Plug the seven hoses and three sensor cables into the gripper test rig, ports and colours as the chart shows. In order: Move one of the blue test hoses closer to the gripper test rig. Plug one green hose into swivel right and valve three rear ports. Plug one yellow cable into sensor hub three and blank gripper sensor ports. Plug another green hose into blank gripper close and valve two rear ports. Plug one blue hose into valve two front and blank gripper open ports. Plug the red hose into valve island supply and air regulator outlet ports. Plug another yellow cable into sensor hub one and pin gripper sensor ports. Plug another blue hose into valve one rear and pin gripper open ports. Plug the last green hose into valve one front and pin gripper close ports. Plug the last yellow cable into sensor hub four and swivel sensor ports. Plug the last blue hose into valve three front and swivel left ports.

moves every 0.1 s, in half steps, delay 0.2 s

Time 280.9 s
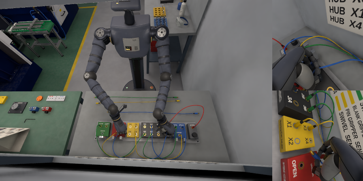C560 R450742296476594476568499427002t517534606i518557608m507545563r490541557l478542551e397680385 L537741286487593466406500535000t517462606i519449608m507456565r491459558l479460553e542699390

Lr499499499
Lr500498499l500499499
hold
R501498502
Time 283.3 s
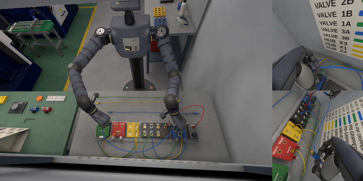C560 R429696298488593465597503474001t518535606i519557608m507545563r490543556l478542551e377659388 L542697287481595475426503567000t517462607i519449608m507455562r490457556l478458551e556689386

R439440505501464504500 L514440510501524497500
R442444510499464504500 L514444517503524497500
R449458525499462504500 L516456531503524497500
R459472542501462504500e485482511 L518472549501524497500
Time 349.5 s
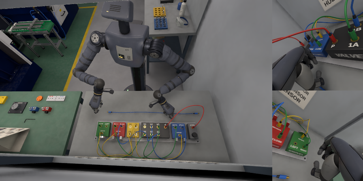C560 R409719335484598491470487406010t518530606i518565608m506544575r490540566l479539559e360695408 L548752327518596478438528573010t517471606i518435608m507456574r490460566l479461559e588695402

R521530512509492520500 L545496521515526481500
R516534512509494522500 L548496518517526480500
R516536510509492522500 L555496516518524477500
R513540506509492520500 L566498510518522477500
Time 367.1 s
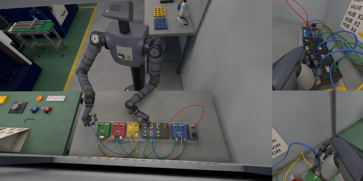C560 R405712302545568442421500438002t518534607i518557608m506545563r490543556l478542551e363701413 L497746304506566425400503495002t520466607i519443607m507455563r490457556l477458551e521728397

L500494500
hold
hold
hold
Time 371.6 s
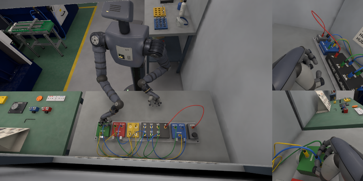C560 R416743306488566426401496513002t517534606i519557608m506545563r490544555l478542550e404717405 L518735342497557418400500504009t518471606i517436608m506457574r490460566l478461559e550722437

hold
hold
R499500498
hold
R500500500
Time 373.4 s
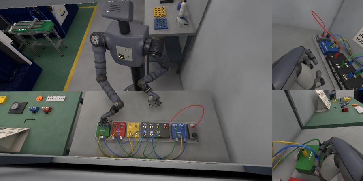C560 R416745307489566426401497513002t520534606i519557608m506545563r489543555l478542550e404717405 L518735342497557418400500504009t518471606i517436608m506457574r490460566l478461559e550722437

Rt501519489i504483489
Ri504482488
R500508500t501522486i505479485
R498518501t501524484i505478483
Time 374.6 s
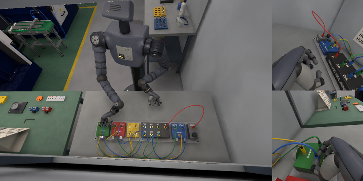C560 R416748307489566426401497512001t522535606i519558608m506545563r489543555l478542550e404718406 L519735343497557418400500504009t518471606i517436608m506457574r490460566l478461559e550722437

R497524499
hold
hold
R499512498
R500502500
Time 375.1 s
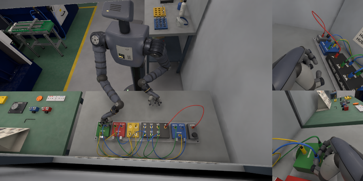C560 R416748307489566425401497512001t522535606i519558608m506545563r489543555l478542550e404718406 L519735343497557418400500504009t518471606i517436608m506457574r490460566l478461559e550722437

R500498500
R500496500
R500494500
Rt499521486i505479485m500501499
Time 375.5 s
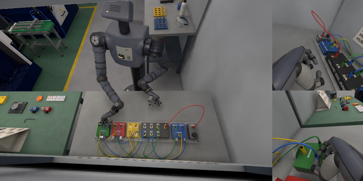C560 R416748307489567426401497512001t522535606i518558608m506545563r489543555l478542550e404718406 L518735342497558418400500504009t518471606i517436608m506457574r490460566l478461559e550722437

R499496498t499520486i504480485
Rt500522484i505478483
Rt501524482i506476481
R500498500m500499501
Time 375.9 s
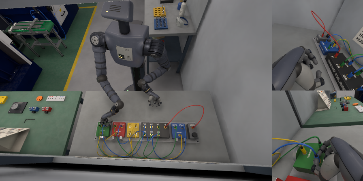C560 R416748307489567426401497512002t521535607i519558609m506546562r489543555l478542550e404718406 L518735342497557418400500504009t518471606i517436608m506457574r490460566l478461559e550722437

R500506500
R501512502t500519488i504481487
R501510502t500507496i502493496m500501499
R501506502t500499500i500501500m500501499
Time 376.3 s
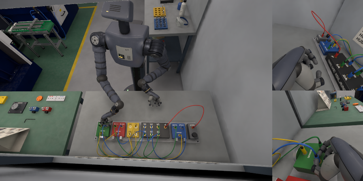C560 R416748307489566426401497512001t521535607i518558608m506545563r489543555l478542550e404718406 L518735342497557418400500504009t518471606i517436608m506457574r490460566l478461559e550722437

R500504500t500498500i500502500
R498502501t500496501i499504500
R499496504t500495502i499504500
R501490510t498494501i499506500m500499505r500498504l500499504
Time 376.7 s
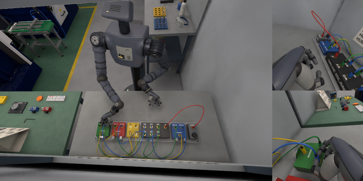C560 R416748307489567426401497512004t521534607i519559609m506546562r489543555l478542550e404718407 L518735342497558418400500504009t518471606i517436608m506457574r490460566l478461559e550722437

R502484518t497497499i499503499m500498507r500499503l500499503
R502478527m500500507r500498507l501498506e485504511
R505468536t498501499m500500506r500499503l500499502e481504514
R508460544m500500505r501497504l500500502
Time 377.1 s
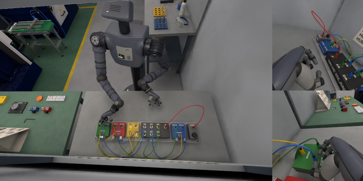C560 R417746309489567426401497512011t520528608i518565608m506545566r490542558l478541553e403718408 L518735342497557418400500504009t518471606i517436608m506457574r490460566l478461559e550722437

R508454550m500499504r501498503l501499503
R506452557m500499503
R494456567496498499500r500501503
R481462573491494499500r500501501l500500502e449510552
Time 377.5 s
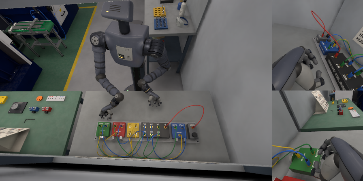C560 R418736320490567426401497511010t518529607i518565608m506544573r490539564l478539557e400720412 L518735342497557418400500504009t518471606i517436608m506457574r490460566l478461559e550722437

R472470578489492499500r499501501e451514570
R466478578489492497500e475522598
R460488578489494497500e476518610
R460494573489494499500
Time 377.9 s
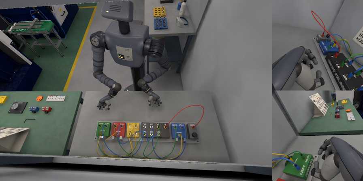C560 R414728336494562422400499507010t518529607i518565608m506543574r490540566l479539560e391723424 L518735342497557418400500504009t518471606i517436608m506457574r490460566l478461559e551722437

R476498543
R492502513
hold
hold
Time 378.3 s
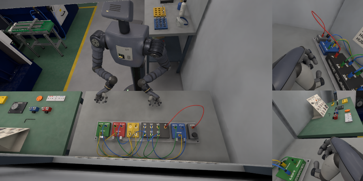C560 R408726349498558418400500503010t518529607i518565608m506543574r490540566l479539560e384724443 L518735343497557418400500504009t518471606i517436608m506457574r490460566l478461559e551722437

hold
hold
hold
hold
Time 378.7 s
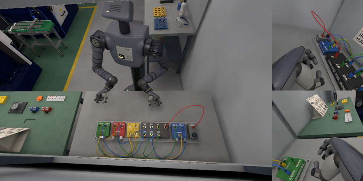C560 R408726349498558418400500503010t518529607i518565608m506543574r490540566l479539560e384724444 L519735342497558418400500504009t518471606i517436608m506457574r490460566l478461559e551722437

hold
hold
hold
hold
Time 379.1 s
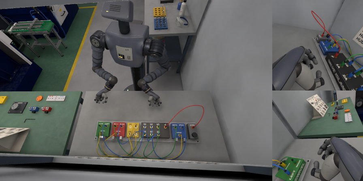C560 R408726349497558418400500503010t518529607i518565608m506543574r490540566l479539560e384724443 L519735342497557418400500504009t518471606i517436608m506457574r490460566l478461559e550722437

hold
hold
hold
hold
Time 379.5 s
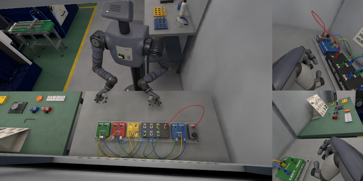C560 R408726349497558418400500503010t518529607i518565608m506543574r490540566l479539560e384724443 L518735342497557418400500504009t518471606i517436608m506457574r490460566l478461559e550722437

hold
hold
hold
hold
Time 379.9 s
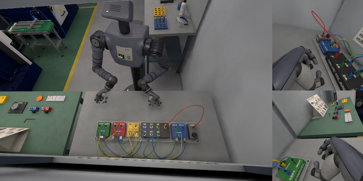C560 R408726349497558418400500503010t518529607i518565608m506543574r490540566l479539560e384724443 L518735342497557418400500504009t518471606i517436608m506457574r490460566l478461559e550722437

done
